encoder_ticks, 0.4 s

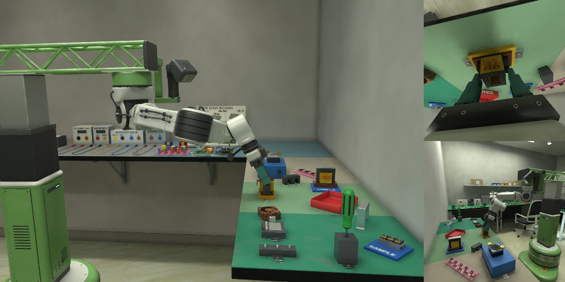R joints 52 89 -106 135 51 -79 92, 813 38 917, 44 -2 -90, 5 100 0, 57. Torso joints 374. Base. Camera 713 -1229 1275, -8 98 -16, 100 8 -2
2643,3062,840,3582,2630,1150,3093,57,374,0,0,2048

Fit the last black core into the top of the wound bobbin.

2611,3118,880,3572,2702,1146,3053,85,371,0,0,2048
